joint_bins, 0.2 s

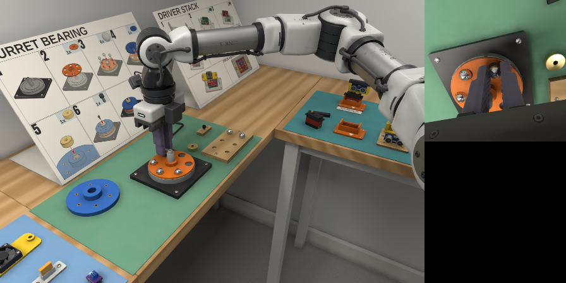R joints 52 98 -91 100 -83 88 -134, 754 -16 44, 0 -1 -100, 4 -100 1, 14. Torso joints 601. Base. Camera 311 434 453, 48 -69 -53, -82 -57 0

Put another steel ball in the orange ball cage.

128 127 127 128 127 127 129 1 128 128 128 128
